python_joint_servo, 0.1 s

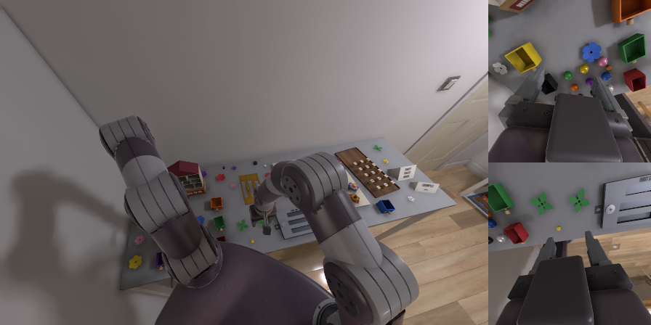R joints -48 34 23 103 -1 21 12, 305 80 152, -1 -2 -100, 61 -79 1, 59. L joints 59 25 38 111 0 5 -58, 209 435 122, 0 0 -100, 0 -100 0, 94. Torso joints 826. Base. Head 23 50. Camera 13 34 877, 59 25 -77, 40 -92 0
right.servo_j([-0.836, 0.587, 0.410, 1.793, -0.025, 0.367, 0.206])
right.gripper.move(0.059)
left.servo_j([1.025, 0.439, 0.668, 1.940, -0.006, 0.093, -1.018])
left.gripper.move(0.094)
torso.move(0.826)
base.move(0.000, 0.000, 0.000)
head.move(0.409, 0.869)

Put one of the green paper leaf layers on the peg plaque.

right.servo_j([-0.908, 0.730, 0.385, 1.641, 0.006, 0.387, 0.127])
left.servo_j([1.023, 0.460, 0.681, 1.926, -0.010, 0.068, -1.012])
